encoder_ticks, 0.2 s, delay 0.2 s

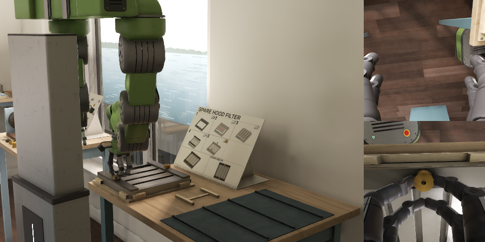R joints -64 19 16 67 135 127 114, 289 242 56, 0 0 -100, 8 100 0, 20, tips 18 -19 146, 18 18 146, -18 5 142, -18 -5 142. L joints 62 -15 64 65 119 149 133, 269 553 148, 0 0 -100, -23 -97 0, 126, tips 18 74 147, 18 -74 147, -18 -74 147, -18 74 147. Torso joints 795. Base. Camera -679 -1223 626, 65 74 -20, 75 -66 0
1315,2262,2225,2816,3584,3494,3346,20,18,-19,146,18,18,146,-18,5,142,-18,-5,142,2753,1872,2778,2784,3399,3747,3567,126,18,74,147,18,-74,147,-18,-74,147,-18,74,147,795,0,0,2048

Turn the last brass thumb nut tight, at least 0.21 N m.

1317,2255,2216,2840,3574,3506,3513,5,18,1,137,18,-13,131,-18,-12,133,-18,11,133,2752,1872,2778,2785,3399,3747,3567,126,18,74,147,18,-74,147,-18,-74,147,-18,74,147,795,0,0,2048
